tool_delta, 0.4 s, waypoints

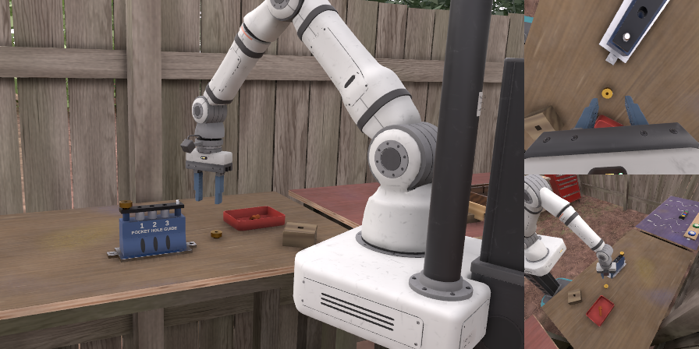R -126 357 1332, 0 100 -1, -90 0 43, 47. Base. Camera 469, 1 21 98, 100 -3 0

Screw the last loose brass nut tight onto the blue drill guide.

R479489548500499482500
